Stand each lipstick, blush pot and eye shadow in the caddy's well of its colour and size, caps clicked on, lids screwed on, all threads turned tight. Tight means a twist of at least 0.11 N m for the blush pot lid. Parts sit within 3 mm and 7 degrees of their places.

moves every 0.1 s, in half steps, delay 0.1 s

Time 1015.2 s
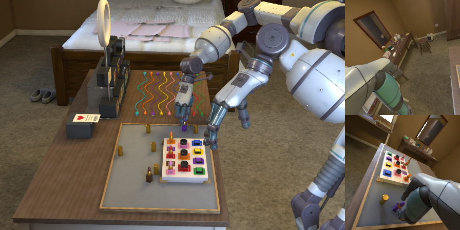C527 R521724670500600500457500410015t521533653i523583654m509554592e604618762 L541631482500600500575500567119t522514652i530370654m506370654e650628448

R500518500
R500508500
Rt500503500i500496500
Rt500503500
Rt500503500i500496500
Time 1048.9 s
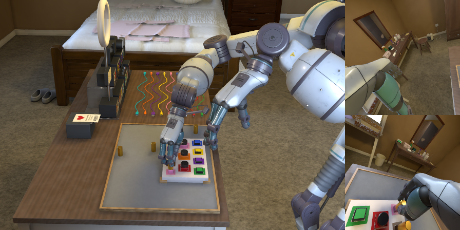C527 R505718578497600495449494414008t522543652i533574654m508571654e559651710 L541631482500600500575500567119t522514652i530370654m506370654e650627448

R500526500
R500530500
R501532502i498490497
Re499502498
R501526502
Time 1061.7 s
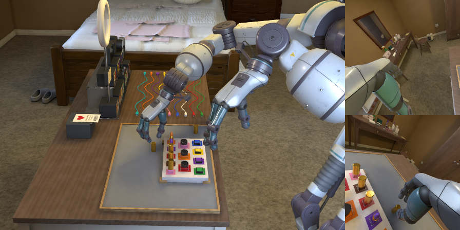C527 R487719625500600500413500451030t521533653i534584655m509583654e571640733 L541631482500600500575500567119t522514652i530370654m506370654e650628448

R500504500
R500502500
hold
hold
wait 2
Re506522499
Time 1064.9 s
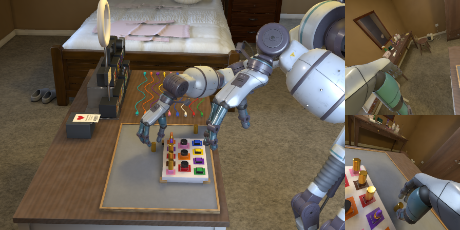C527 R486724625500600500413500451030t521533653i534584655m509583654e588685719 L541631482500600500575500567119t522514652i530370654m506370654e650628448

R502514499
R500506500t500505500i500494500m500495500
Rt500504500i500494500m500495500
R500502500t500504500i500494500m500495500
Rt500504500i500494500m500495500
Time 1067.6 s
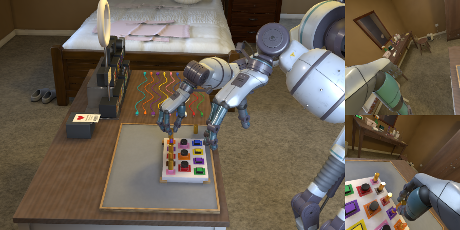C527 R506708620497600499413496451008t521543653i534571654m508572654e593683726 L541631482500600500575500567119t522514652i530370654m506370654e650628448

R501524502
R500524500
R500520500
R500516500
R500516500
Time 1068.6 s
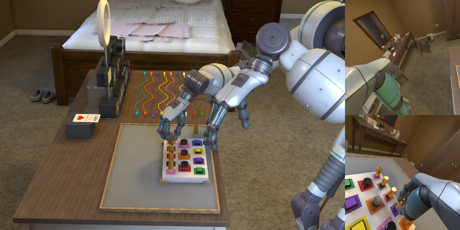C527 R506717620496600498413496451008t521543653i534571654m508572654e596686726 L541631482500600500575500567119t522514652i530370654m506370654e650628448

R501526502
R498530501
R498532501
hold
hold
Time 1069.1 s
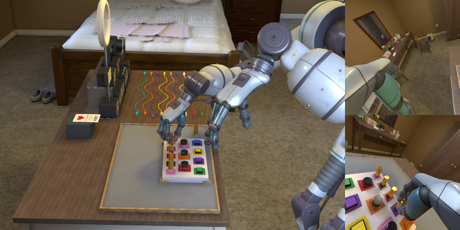C527 R506718620495600497413495451008t521543653i534571654m508571653e597687726 L541631482500600500575500567119t522514652i530370654m506370654e650628448

R498520501
R498512501
R498510501
R498508501
hold
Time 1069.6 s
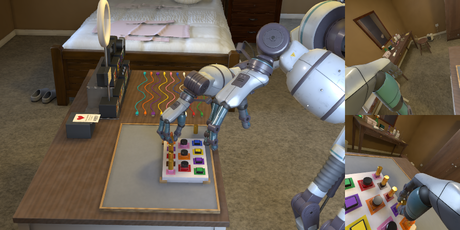C527 R506718620496600498413495451008t521543653i534571654m508571653e597687726 L541631482500600500575500567119t522514652i530370654m506370654e650628448

R501508502
hold
hold
R498506501t502517494i498491497m500492497
Rt501506498i499497499m500497499
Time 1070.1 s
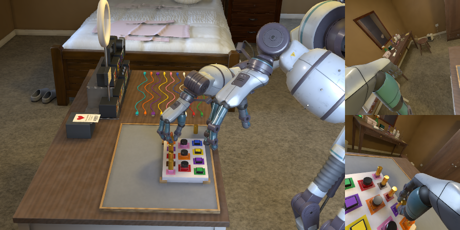C527 R506718620496600498413495451008t521543653i534571654m508572654e597687726 L541631482500600500575500567119t522514652i530370654m506370654e650628448

R500506500t500499500i500501500m500501500
hold
Ri500501500m500501500
Rt500499500m500501500
Rt500497500i500503500m500503500
R500500500t500493500i500509500m500508500
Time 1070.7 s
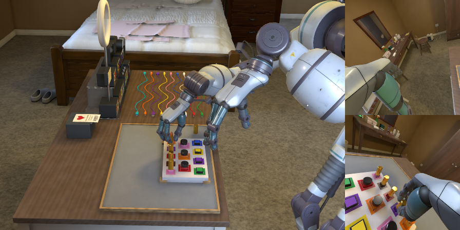C527 R506718620496600498413495451012t521541653i534573654m508574654e597687726 L541631482500600500575500567119t522514652i530370654m506370654e650628448

R500488500t500490500i500512499m501512500
R501472502t500494500i500509500m501508500
R507458510i500503500
R515452522m500500501
R527466543
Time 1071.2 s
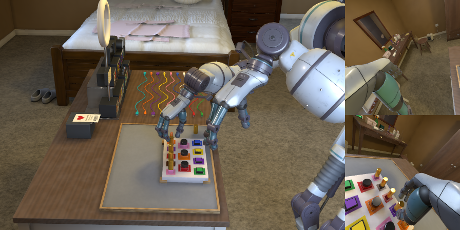C527 R507712621496600498413495451032t521532653i534584654m509584654e596683729 L541631482500600500575500567119t522514652i530370654m506370654e650628448

R538486562501500497500
R546500575
R551500580501500497500e552428588
R550502578e552420584
R546500574503500496500e550418574
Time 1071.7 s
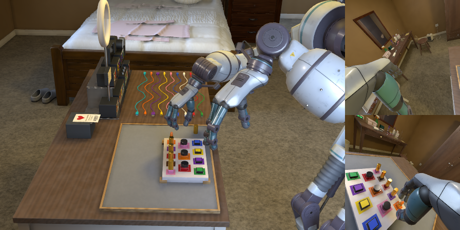C527 R517709637497600498413496451031t521532653i534583654m509584655e605672745 L541631482500600500575500567119t522514652i530370654m506370654e650628448

R541500565
R533500555e533414555
R532504549501500497500e534440539
R529504548501500497500e555494523
R534520553501500497500e577532513
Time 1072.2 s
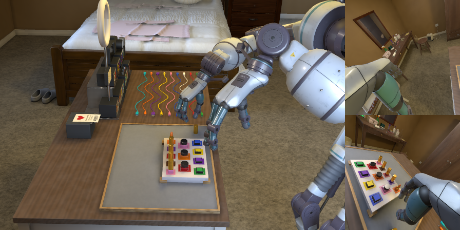C527 R527709653498600500413498451031t521532653i534583654m509584655e617652761 L541631482500600500575500567119t522514652i530370654m506370654e650628448

R534536553e575532509
R526544541
R514542524502500499500
R504532509
R498518501
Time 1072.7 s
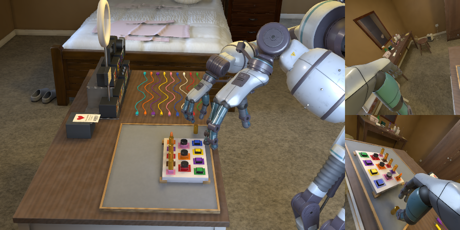C527 R534718665500600500413500451031t521532653i534583654m509584655e634659763 L541631482500600500575500567119t522514652i530370654m506370654e650628448

R499510498
hold
hold
hold
hold
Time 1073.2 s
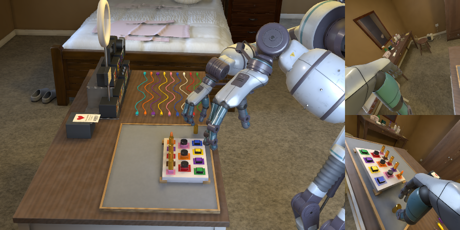C527 R534720664500600500413500451031t521532653i534583654m509584655e634659763 L541631482500600500575500567119t522514652i530370654m506370654e650627448

R501512502
R501522502
R501530502
R500530500m500498500
R500524500t500504501i500496501m500495500
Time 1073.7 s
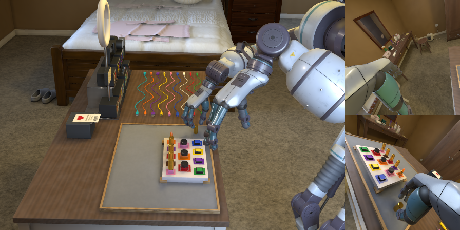C527 R534724665500600500413500451031t521532653i534583654m509584655e634661762 L541631482500600500575500567119t522514652i530370654m506370654e650628448

R500514500m500495500
R500508500t500504500i500495500m500494500
Rt500506500i500494500m500494500
Rt500506500i500493500m500494500
R500500500t500505500m500494500
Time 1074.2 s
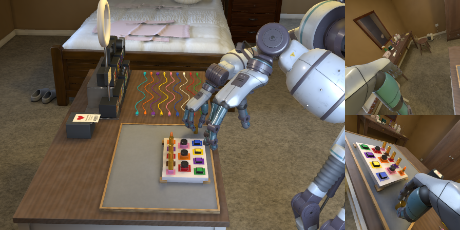C527 R534727665500600500413500451018t521538653i534577655m509576655e635663761 L541631482500600500575500567119t522514652i530370654m506370654e650628448

Rt500505500i499493500m500494500
R500498500t500501499i499498499m500494499
R500488500t500505499i499496499m500498499
R500472500t501515495i499493497m500495497
R497446495t503524492i498489496m499492495
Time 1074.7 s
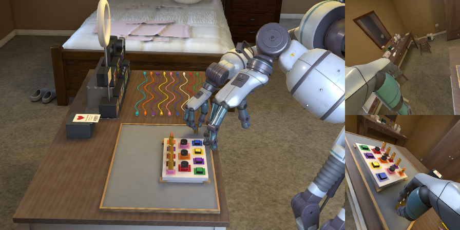C527 R534725665500600500413500451011t521539654i534572655m509570655e635662762 L541631482500600500575500567119t522514652i530370654m506370654e650628448

R490428487t502519494i498491497m499493497
R473422471i498490497m499493497
R459424455t502518495m500493497
R456444452498500501500t502518494i498489496e413452490
R459470455t503519494m500492496e430470487
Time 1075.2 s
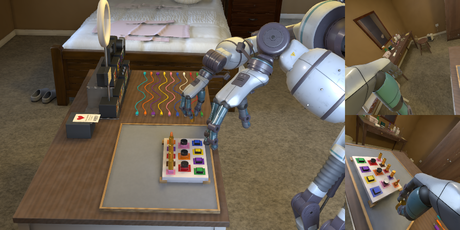C527 R528707658499600500413500451008t521542653i534572655m508570654e624655762 L541631482500600500575500567119t522514652i530370654m506370654e650627448

R462484461499500503500t503521493i498487495m499491496e449510475
R461488459t503522493e462564456
R454494449t503523492i497487495m499490495e465610430
R447500439498500501500t503524491i497486495m500490495e457610418
R443500436499500503500e449578424
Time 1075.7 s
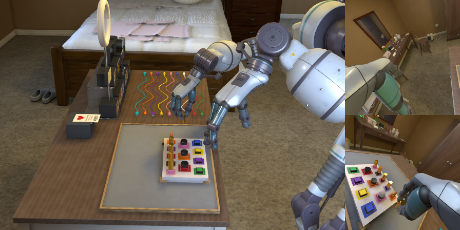C527 R515704644498600499413498451007t521543653i534572655m508569654e607669748 L541631482500600500575500567119t522514652i530370654m506370654e650627448

R449500442499500503500i497486495
R462506456499500503500
R477512473
R489516490499500503500
R496514497
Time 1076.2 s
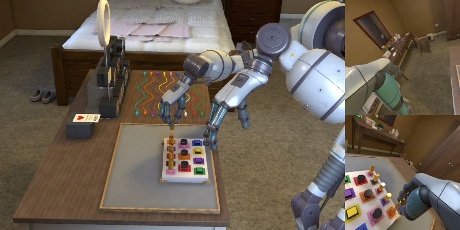C527 R506705634497600499413497451007t521543653i535572655m509570654e599677737 L541631482500600500575500567119t522514652i530370654m506370654e650628448

R500512500
R500508500
hold
hold
hold
R502504504499500503500
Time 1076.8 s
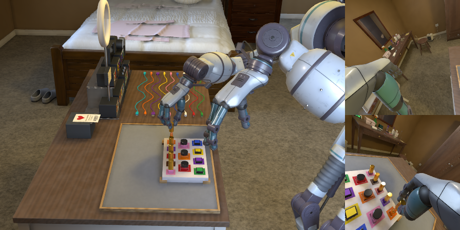C527 R506707634497600498413496451007t521543653i535572655m509570654e599678736 L541631482500600500575500567119t522514652i530370654m506370654e650628448

R502508504
R502518504499500503500
R501524502
R500524500
R500520500
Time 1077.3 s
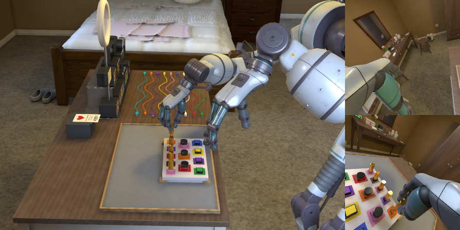C527 R506711634495600498413494451007t521543653i535572655m509570654e602679737 L541631482500600500575500567119t522514652i530370654m506370654e650628448

R500518500
R500516500
R500516500
R500518500t504523492i496485494
R500518500
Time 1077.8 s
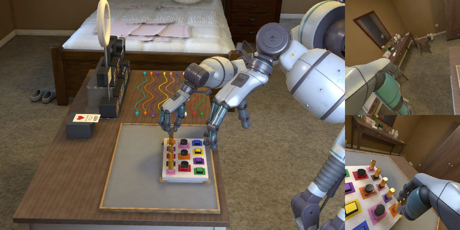C527 R506715634495600498413494451007t521543653i535572655m509570654e603681737 L541631482500600500575500567119t522514652i530370654m506370654e650628448

R500518500
R500520500
R500526500
R500530500
R500532500t503524491i498486495
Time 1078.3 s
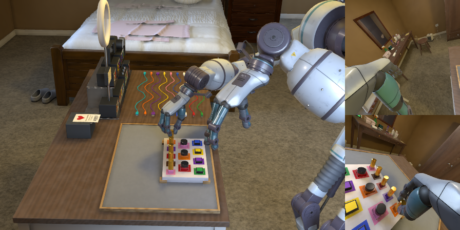C527 R506718634494600497413493451007t521543653i534572655m509569653e604682736 L541631482500600500575500567119t522514652i530370654m506370654e650628448

hold
hold
R501516502
R501508502
R500506500
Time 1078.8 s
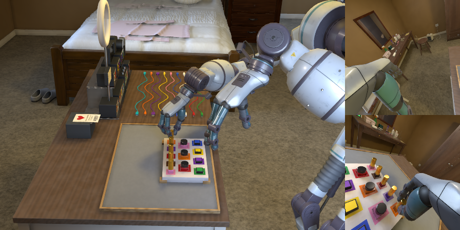C527 R506719634494600497413493451007t521543653i535572655m509568653e604682736 L541631482500600500575500567119t522514652i530370654m506370654e650628448

R500504500
hold
hold
R500500500500500500500
hold
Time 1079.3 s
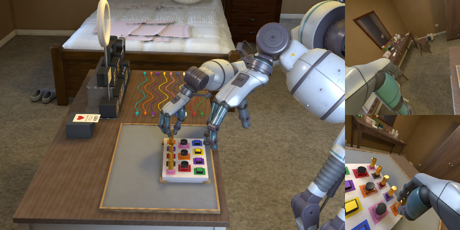C527 R506718634494600498413494451007t521543653i535572655m509568653e604682736 L541631482500600500575500567119t522514652i530370654m506370654e650628448

hold
hold
Rt502520493i497488496m499492497
Rt501509498i499495499m500497499
Rt500499500i500501500m500501500
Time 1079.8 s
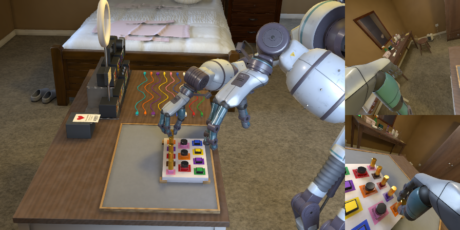C527 R506718634494600498413494451007t521543653i535572655m508568653e604682736 L541631482500600500575500567119t522514652i530370654m506370654e650628448

hold
Rm500501500
Rt500500499i500501500m500501500
Rt500498500i500502500m500503500
Rt500495500i500506499m500508500
Rt500495500i499506499m500509501
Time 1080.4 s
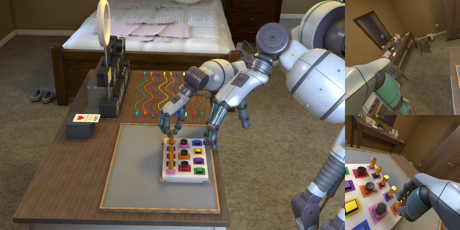C527 R506718634494600498413494451012t521540653i535575655m509571653e604682736 L541631482500600500575500567119t522514652i530370654m506370654e650628448

Rt500497500i499503499
Rt500501500i499500500m500502501
R500494500
R499488498501500497500
R499474498502500495500
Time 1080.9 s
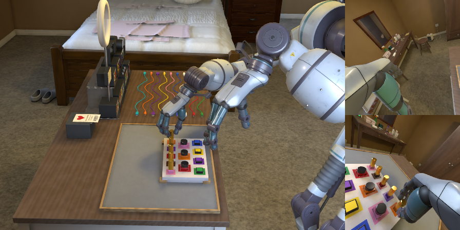C527 R506718634494600498413494451021t521537653i534579654m509579654e604682736 L541631482500600500575500567119t522514652i530370654m506370654e650628448

R498464496504500494500
R496462497504500494500
R498468496504500494500m501499500
R499478498t500504500i500496500m501496500
R499488498m500495500
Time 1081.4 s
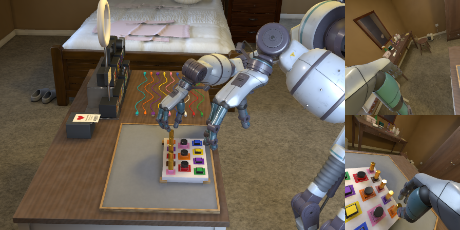C527 R506710634499600500413500451020t521537653i534579654m509578654e598679735 L541631482500600500575500567119t522514652i530370654m506370654e650628448

Rt500504500i500495500m500495500
R500502500t500504500i500495500m500495500
R500504500i500495500m500495500
R500504500t500503500i500495500m500495500
R500504500t500504500i500495500m500495500
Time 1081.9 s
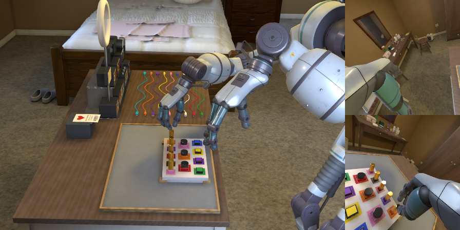C527 R505709634500600501413500451006t521544653i534571655m509570655e598679734 L541631482500600500575500567119t522514652i530370654m506370654e650628448

Ri500495500m500495500
Rt500504500i499495500
Rt500504500
Rt500504500
R500504500t500501500m500499500
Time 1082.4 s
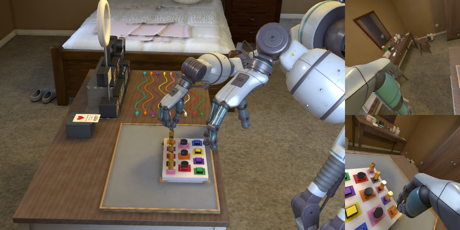C527 R505709634500600501413500451000t521548653i534565655m509565655e598679734 L541631482500600500575500567119t522514652i530370654m506370654e650628448

R500508500t501507497i499496498m499496498
R500514500t502516494i498492497m499492496
R500518500t502521492i498490496m499490495
R500524500t501512496i499494498m500494497
R500526500t501504499i500496499m500497499
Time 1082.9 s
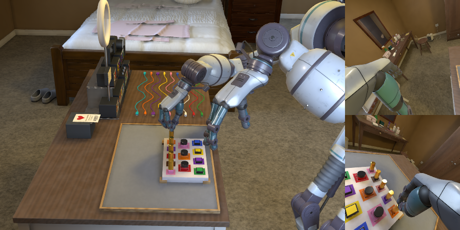C527 R505712634500600501413500451000t522552652i533563654m509562654e599680734 L541631482500600500575500567119t522514652i530370654m506370654e650628448

R500536500t500502499i499498499m500498500
R500544500t501504498i499497499
R500546500t501506498
Rt501508498m500499500
R501532502i499496499
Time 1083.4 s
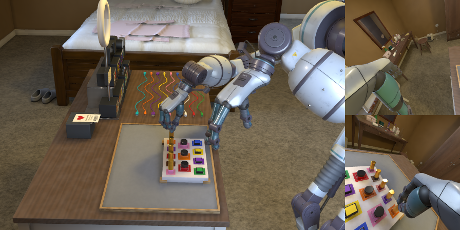C527 R505713633498600501413499451000t521550652i533562654m509560652e599680734 L542631482500600500575500567119t522514652i530370654m506370654e650628448

R501516502t501509497m499498500
R498502501t501510497i499495498m499497500
R500490500
R500484500t502512497i499495498m500496499
R500482500t502512496m500496498
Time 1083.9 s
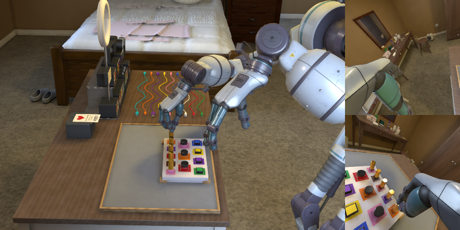C527 R505712634500600501413500451000t521551652i534562654m508561653e598680734 L540631482500600500575500567119t522514652i530370654m506370654e649628448

Rt502513495i498495497
Rt501512496i498495498
R500500500t501514495i498494497m499495497
R500500500t501515494i498493497m499494496
Rt502515494
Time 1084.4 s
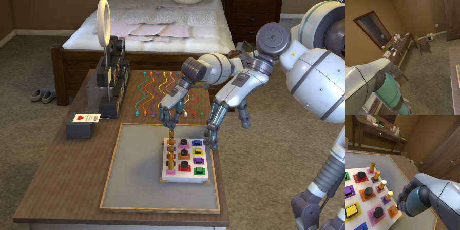C527 R505710634500600501413500451000t522552652i534563654m509562654e598679734 L541631482500600500575500567119t522514652i530370654m506370654e650628448

R500490500t501507496i499499498m500500498
R500476500t500487501i501513501m500514501
R500452500t500477502i502527502m501527502
R500432500t500471502i502524502
R500420500t500478501i499514500m500517501
